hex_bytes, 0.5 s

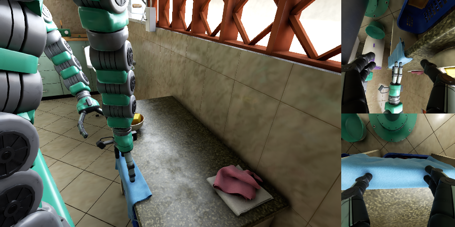R -143 495 508, 0 100 0, -50 0 87, 115, tips 0 -67 146, 12 66 147, -12 65 146. L -294 461 684, 49 69 -53, 74 0 68, 99, tips 0 59 146, 12 -57 147, -12 -58 147. Camera 511, 2 48 88, 100 -4 0

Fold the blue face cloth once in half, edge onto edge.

80080080080080080019E800800800800800800800800800800800800800800800351800800800800800800800800800
